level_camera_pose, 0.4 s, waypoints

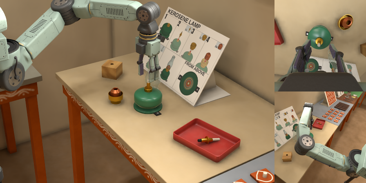R 44 813 1560, 0 100 0, -69 0 73, 57. Camera 959, 0 50 87, 100 -1 0
R511703640500600500431500573057

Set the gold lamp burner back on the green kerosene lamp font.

R495705645500600500408500539077
